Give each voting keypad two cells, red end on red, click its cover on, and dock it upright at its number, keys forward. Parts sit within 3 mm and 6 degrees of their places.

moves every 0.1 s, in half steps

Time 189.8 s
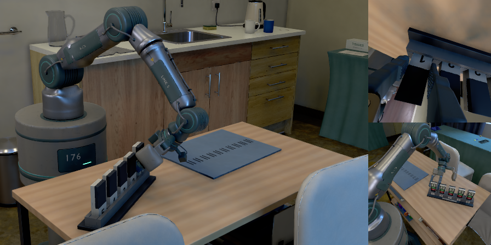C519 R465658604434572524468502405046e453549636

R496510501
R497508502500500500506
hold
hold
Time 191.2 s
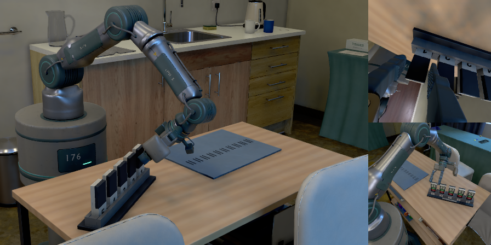C519 R470648601434572524468502405053e453547638

R509426496
R508444497
R503462498
R500482500
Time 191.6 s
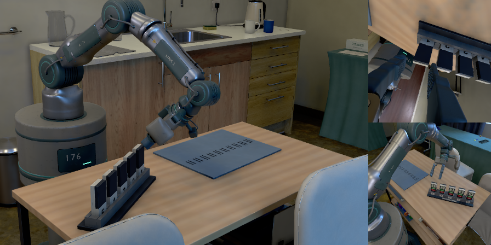C519 R472636601435572524468502405053e451543640

R498492501
hold
hold
hold
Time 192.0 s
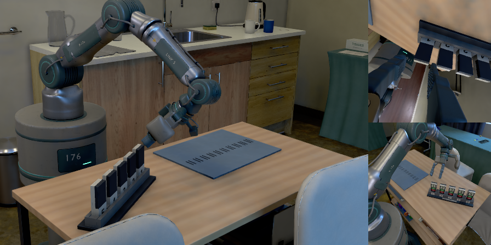C519 R472636601434572524468502405053e451543640

hold
hold
hold
hold
